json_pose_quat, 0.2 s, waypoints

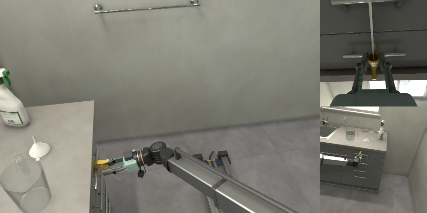R 669 -763 35, 97 -3 -24, 4 100 1, 28. Camera 564 -11 963, -12 -76 -64, -98 18 -2
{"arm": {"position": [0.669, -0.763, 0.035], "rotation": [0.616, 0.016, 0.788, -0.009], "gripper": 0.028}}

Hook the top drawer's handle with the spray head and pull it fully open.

{"arm": {"position": [0.639, -0.761, 0.034], "rotation": [0.610, 0.012, 0.792, -0.010], "gripper": 0.000}}
